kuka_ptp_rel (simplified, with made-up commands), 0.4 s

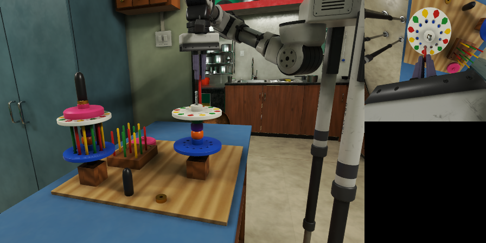R joints 44 111 -67 128 -59 94 -30, 532 151 1126, 0 0 -100, 87 50 0, 7. Torso joints 686. Base. Camera 351 862 1172, 31 -92 -25, -95 -31 -4

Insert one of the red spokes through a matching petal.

PTP_REL {A1 -0.35, A2 -3.42, A3 -8.39, A4 4.87, A5 -7.97, A6 -5.39, A7 1.92}
GRIP(0.3)
